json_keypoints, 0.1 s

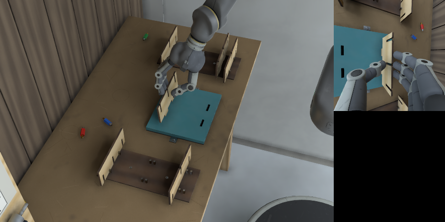R 618 -24 966, 33 36 -87, 92 6 38, 18, tips 0 -21 176, 30 19 178, 0 20 178, -30 20 178. Base. Camera 131 965 2083, 30 -59 -74, -91 -42 -3
{"arm": {"points": [578.0, -66.8, 1070.3, 600.3, -24.7, 958.6, 635.4, -22.5, 972.9], "thumb": [0.0, -21.2, 175.6], "index": [30.3, 19.1, 177.9], "middle": [0.0, 20.1, 177.8], "ring": [-30.3, 19.5, 178.2]}, "base": [0.0, 0.0, 0.000]}

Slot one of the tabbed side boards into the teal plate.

{"arm": {"points": [583.3, -66.3, 1070.5, 601.8, -24.8, 957.8, 637.9, -22.4, 971.2], "thumb": [0.0, -21.1, 175.1], "middle": [0.0, 20.9, 177.8], "ring": [-30.3, 20.1, 177.9]}, "base": [0.1, 0.0, 0.000]}
